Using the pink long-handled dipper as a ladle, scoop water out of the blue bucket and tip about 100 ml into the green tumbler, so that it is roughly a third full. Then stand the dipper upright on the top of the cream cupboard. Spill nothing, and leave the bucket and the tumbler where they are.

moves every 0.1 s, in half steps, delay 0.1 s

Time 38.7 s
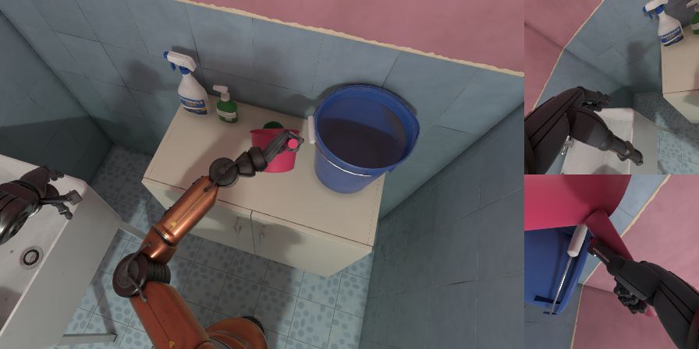C566 R526674342596521483525454586000t582549560i516532555m506530554r493528551e432686264 L394655305500600500546500411080t513510603i518411604m503411605r489410602e396589204

hold
hold
R500496500498500501500
R502494506496500500500e509490513
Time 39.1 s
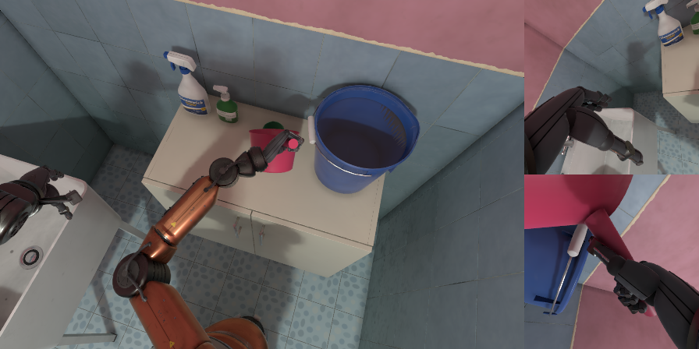C566 R527674342596521483525455586000t582549560i516532555m506530554r493528551e432686264 L394655305500600500546500411080t513510603i518411604m503411605r489410602e396589204

R501490515493498498500e509478518
R502486521488498496500e511468524
R499482526483496496500e515466527
R501480530481496496500e519470527
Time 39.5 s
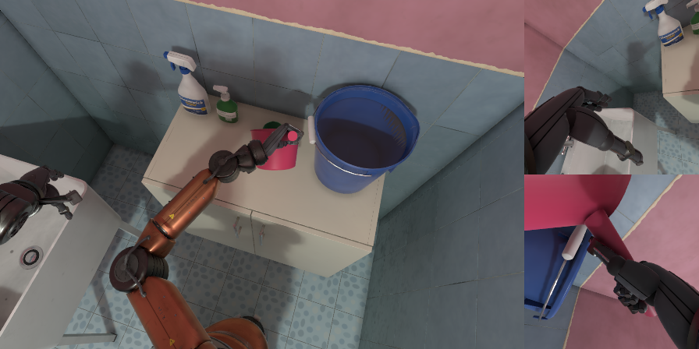C566 R527672346597517483523461589000t583549560i516532555m506530554r493528551e432681266 L394655305500600500546500411080t513510603i518411604m503411605r489410602e396588204

R500480534481496495500e523476527
R498484535483496494500e526478529
R499486530485496495500e524482523
R499488526486496497500
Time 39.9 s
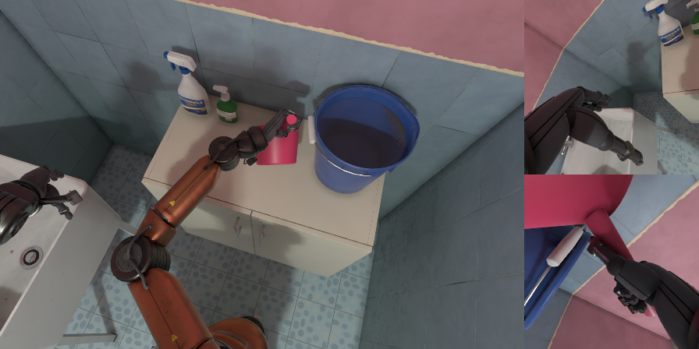C566 R526668354598510483519473595000t582549560i516532555m506530554r493528551e434674271 L394655305500600500546500411080t513510603i518411604m503411605r489410602e396589204

R499490520489498498500
R499492515489498500500
R499494513491498499500
R501494513492500501500
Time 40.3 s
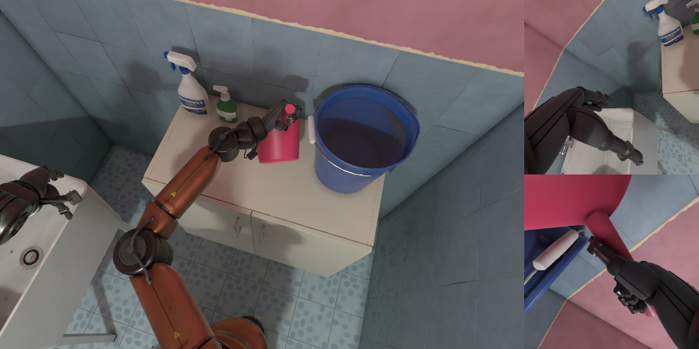C566 R526666359599507484517482597000t583549560i516532555m506530554r493528551e437670273 L394655305500600500546500411080t513510603i518411604m503411605r489410602e396588204

R501494513492500501500
R501492513492500501500
R500494511491500499500
R500496511491500499500
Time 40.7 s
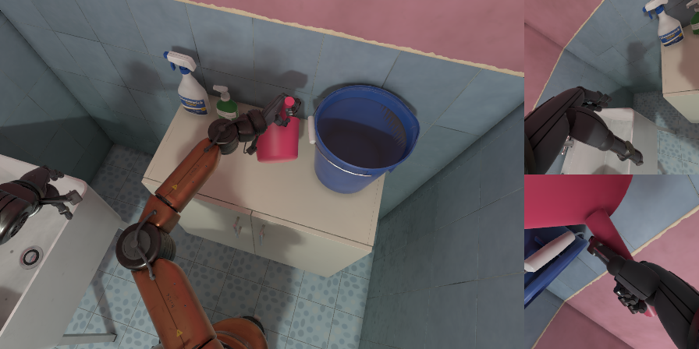C566 R526664363598505483517489598000t582549560i516532555m506530554r493528551e439666276 L394655305500600500546500411080t513510603i518411604m503411605r489410602e396588204

R501496513492500501500
R501496513492500501500
R501496513492500501500
R498496511492498501500
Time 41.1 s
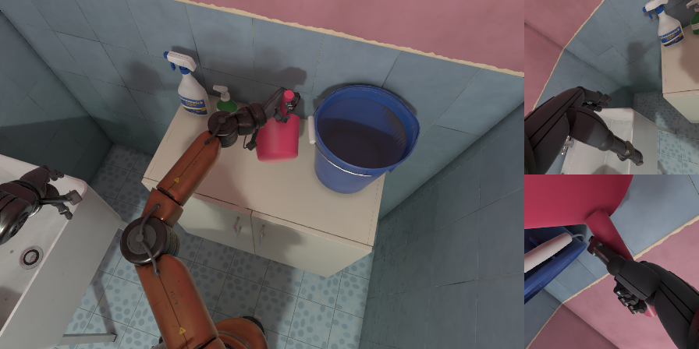C566 R526663367598504483517495598000t582549560i516532555m506530554r493528551e442663278 L394655305500600500546500411080t513510603i518411604m503411605r489410602e396588204

R501496513491498499500
R501496515489500500500
R500498517487500501500
R498496518487500501500
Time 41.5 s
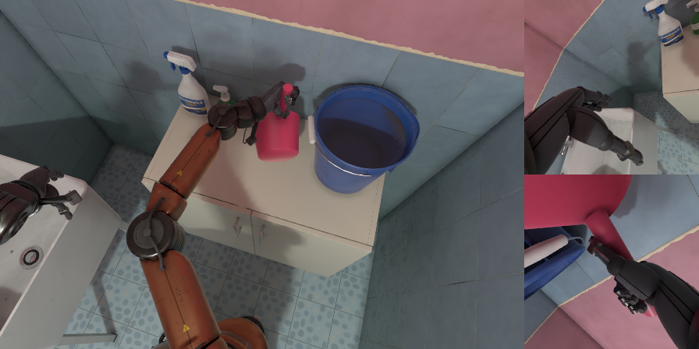C566 R525663370599502483517501599000t582549560i516532555m506530554r493528551e446660280 L394655305500600500546500411080t513510603i518411604m503411605r489410602e396588204

R499498515489500500500
R501498513491500499500
R503498507494500500500
R501498502496500500500
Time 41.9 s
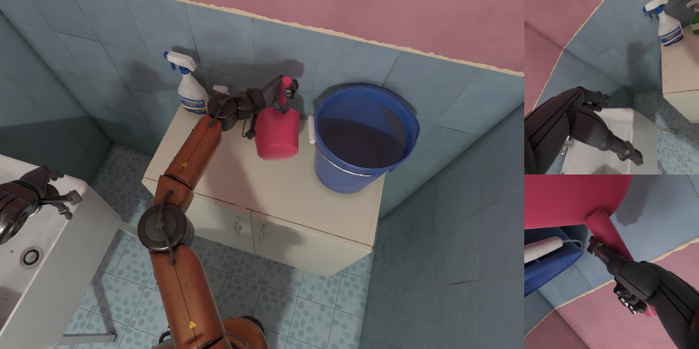C566 R525662375598500483517510598000t582549560i516532555m506530554r493528551e451658283 L394655305500600500546500411080t513510603i518411604m503411605r489410602e396588204

R501500497
hold
hold
hold
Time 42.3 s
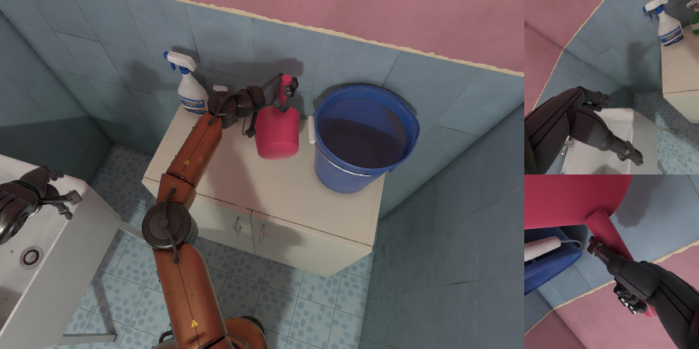C566 R525662376598499483517512598000t582549560i516532555m506530554r493528551e453657284 L394655305500600500546500411080t513510603i518411604m503411605r489410602e396588204

hold
hold
hold
hold
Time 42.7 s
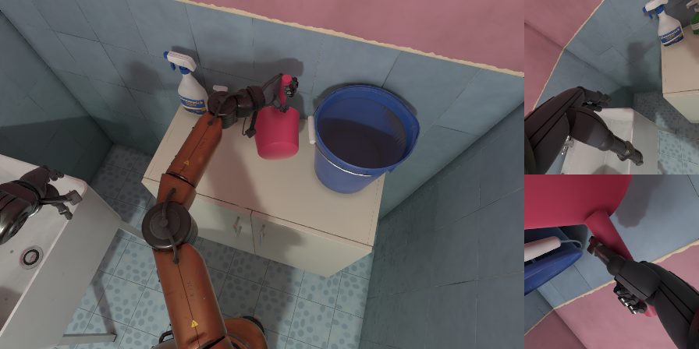C566 R525662376598499483517512598000t582549560i516532555m506530554r493528551e453657284 L394655305500600500546500411080t513510603i518411604m503411605r489410602e396588204

hold
hold
hold
hold
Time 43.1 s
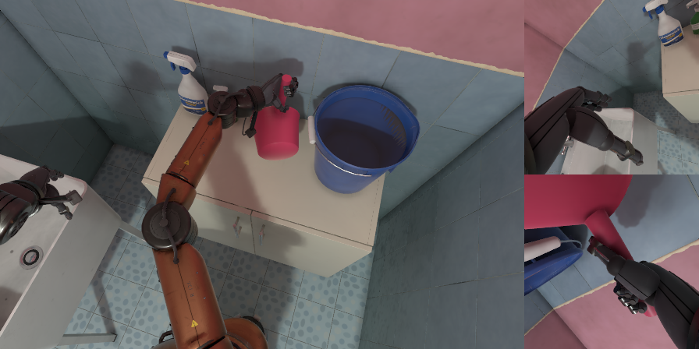C566 R525662376598499483517512598000t582549560i516532555m506530554r493528551e453657284 L394655305500600500546500411080t513510603i518411604m503411605r489410602e396588204

hold
hold
hold
hold
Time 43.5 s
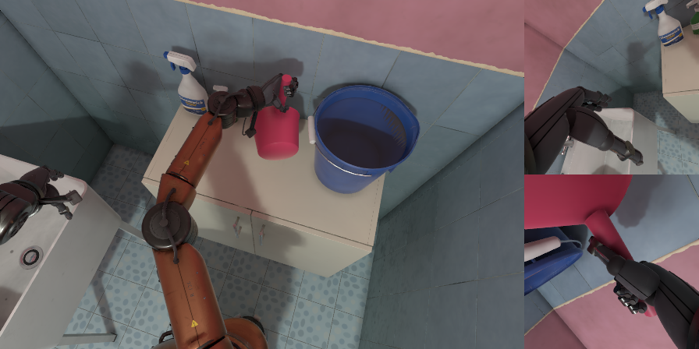C566 R525662376598499483517512598000t582549560i516532555m506530554r493528551e453657284 L394655305500600500546500411080t513510603i518411604m503411605r489410602e396588204

hold
hold
hold
hold
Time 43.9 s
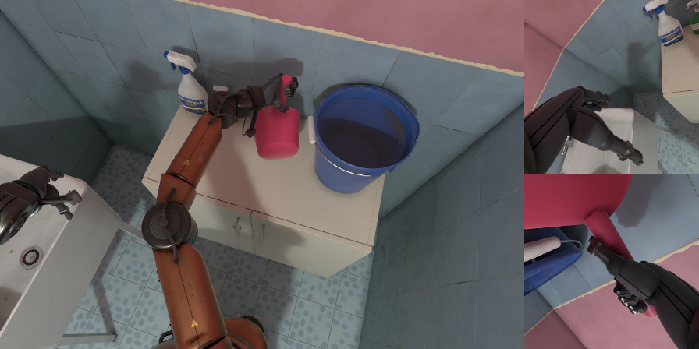C566 R525662376598499483517512598000t582549560i516532555m506530554r493528551e453657284 L394655305500600500546500411080t513510603i518411604m503411605r489410602e396588204

hold
hold
hold
hold
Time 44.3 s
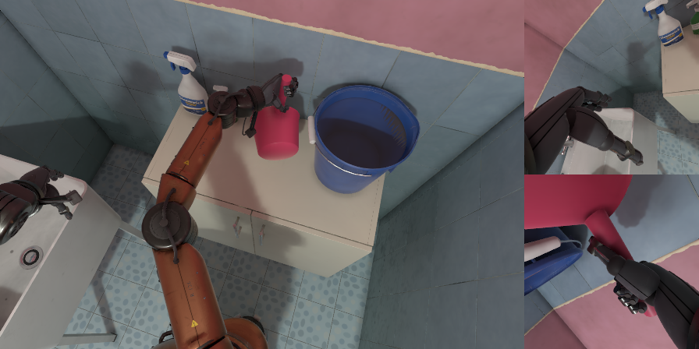C566 R525662376598499483517512598000t582549560i516532555m506530554r493528551e453657284 L394655305500600500546500411080t513510603i518411604m503411605r489410602e396588204

hold
hold
hold
hold
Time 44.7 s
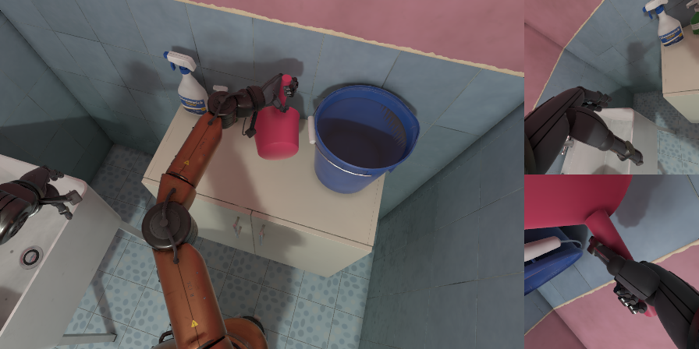C566 R525662376598499483517512598000t582549560i516532555m506530554r493528551e453657284 L394655305500600500546500411080t513510603i518411604m503411605r489410602e396588204

hold
hold
hold
hold
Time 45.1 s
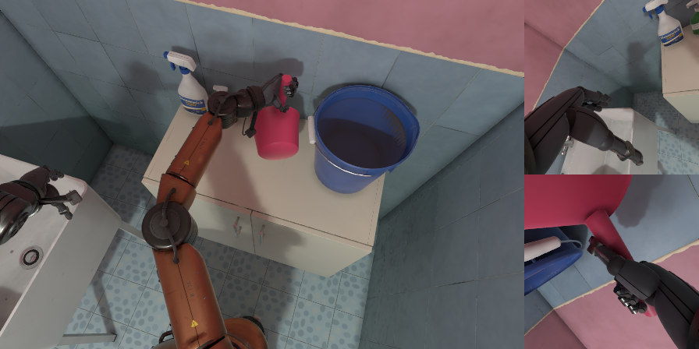C566 R525662376598499483517512598000t582549560i516532555m506530554r493528551e453657284 L394655305500600500546500411080t513510603i518411604m503411605r489410602e396588204

hold
hold
hold
hold
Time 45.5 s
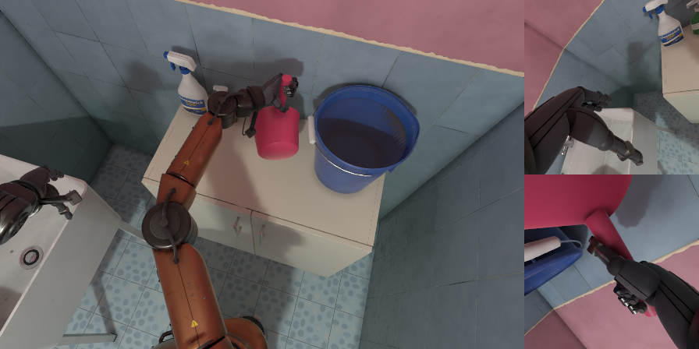C566 R525662376598499483517512598000t582549560i516532555m506530554r493528551e453657284 L394655305500600500546500411080t513510603i518411604m503411605r489410602e396588204

hold
hold
hold
hold
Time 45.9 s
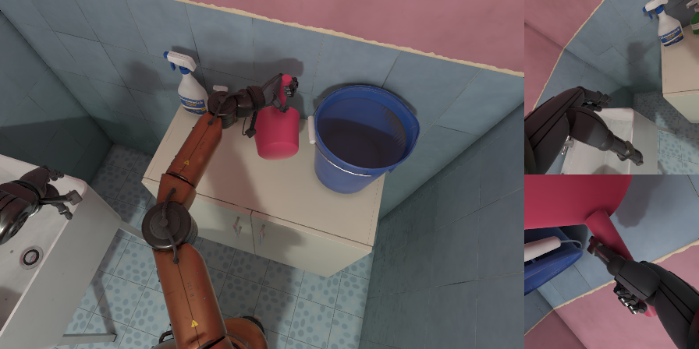C566 R525662376598499483517512598000t582549560i516532555m506530554r493528551e453657284 L394655305500600500546500411080t513510603i518411604m503411605r489410602e396588204

hold
hold
hold
hold
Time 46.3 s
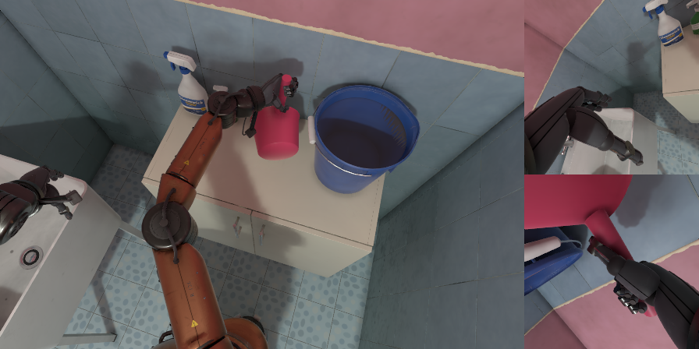C566 R525662376598499483517512598000t582549560i516532555m506530554r493528551e453657284 L394655305500600500546500411080t513510603i518411604m503411605r489410602e396588204

hold
hold
hold
hold
